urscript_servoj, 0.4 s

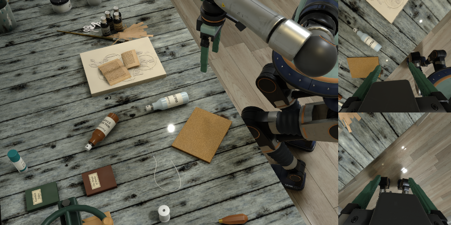R joints 115 2 -94 68 -65 97 -113, 446 29 871, 0 0 -100, 0 -100 0, 80. L joints 12 122 8 113 127 -95 24, 302 382 901, 0 0 -100, 0 -100 0, 80. Torso joints 107. Camera 59 1125 1633, 28 -55 -79, -90 -43 -2
servoj([2.0120, 0.0354, -1.6406, 1.1879, -1.1413, 1.6852, -1.9802]) # right
rq_move(0) # right
servoj([0.2114, 2.1260, 0.1336, 1.9757, 2.2151, -1.6599, 0.4150]) # left
rq_move(0) # left
set_torso([0.107])

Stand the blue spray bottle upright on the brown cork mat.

servoj([2.0110, 0.0354, -1.6410, 1.1880, -1.1417, 1.6848, -1.9802]) # right
servoj([0.0710, 2.1690, 0.1251, 1.8390, 2.2348, -1.6683, 0.4599]) # left
rq_move(45) # left
